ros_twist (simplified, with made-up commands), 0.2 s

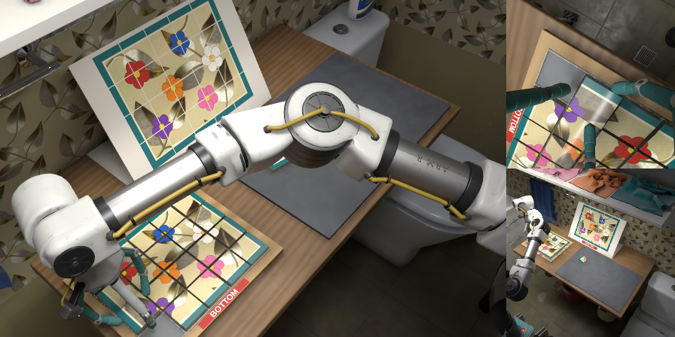R 592 141 36, -19 -15 -97, 97 -16 -17, 59, tips 0 -34 199, 32 17 199, -32 17 199. Base. Camera 204 388 859, 36 -56 -74, -84 -55 1

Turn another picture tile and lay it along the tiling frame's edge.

twist: {linear: {x: 0.001, y: -0.001, z: 0.002}, angular: {x: 0.00, y: 0.00, z: 0.00}}
gripper: {position: 0.070}
thumb: {thumb_x: 0.000, thumb_y: -0.011, thumb_z: 0.000}
index: {index_x: 0.009, index_y: 0.005, index_z: 0.001}
middle: {middle_x: -0.009, middle_y: 0.006, middle_z: 0.001}
cmd_vel: {linear: {x: 0.000, y: 0.000}, angular: {z: 0.00}}
